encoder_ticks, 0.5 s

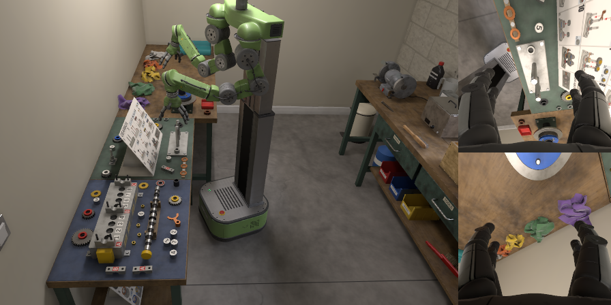R joints 61 -24 71 85 124 142 35, 283 -571 1112, 17 -33 -93, 88 47 -1, 126, tips 18 -74 147, 18 74 147, -18 74 147, -18 -74 147. L joints -18 -27 84 55 123 150 -73, 435 59 1036, -3 -7 -100, 85 -53 1, 126, tips 18 74 147, 18 -74 147, -18 -74 147, -18 74 147. Torso joints 825. Base. Camera 849 1705 2023, -34 -74 -58, -92 39 5
2746,1770,2856,3020,3460,3661,2448,126,18,-74,147,18,74,147,-18,74,147,-18,-74,147,1838,1743,3008,2678,3450,3751,1213,126,18,74,147,18,-74,147,-18,-74,147,-18,74,147,825,0,0,2048

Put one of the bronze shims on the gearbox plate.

2745,1771,2854,3020,3461,3660,2449,126,18,-74,147,18,74,147,-18,74,147,-18,-74,147,1879,1482,2989,3007,3450,3791,1558,126,18,74,147,18,-74,147,-18,-74,147,-18,74,147,825,0,0,2048
